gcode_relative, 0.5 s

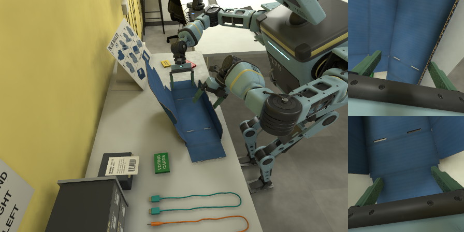R 539 -213 818, 0 52 -85, 100 0 0, 106. L 494 60 904, 49 -1 -87, -87 -1 -49, 104. Base. Camera 748 733 1527, -11 -70 -70, -98 18 -3

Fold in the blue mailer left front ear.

T2 G91 G1 X-43.1 Y35.7 Z13.7 A-13.2 B19.4 C-1.3 S59.7
